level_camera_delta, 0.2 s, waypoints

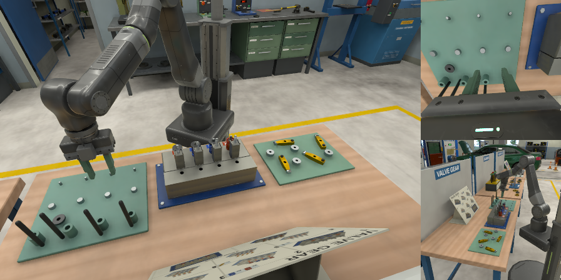R -308 436 401, 3 100 -7, 96 -1 27, 43. Base. Camera 561, -1 63 78, 100 1 0

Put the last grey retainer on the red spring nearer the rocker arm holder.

R451528472497500500500 B500500500
